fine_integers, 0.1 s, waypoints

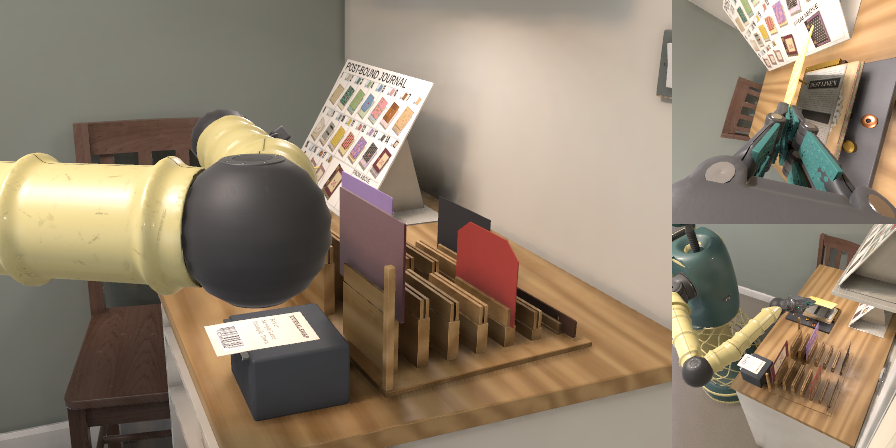R 581 244 143, 19 88 -43, 8 -45 -89, 1. Base. Camera 505 -993 463, 17 93 -31, 98 -18 0
58082,24358,14305,-20232,408,-2405,80,0,0,0

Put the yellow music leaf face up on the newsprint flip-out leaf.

58142,24398,11252,-20307,492,-2367,27,10,6,2
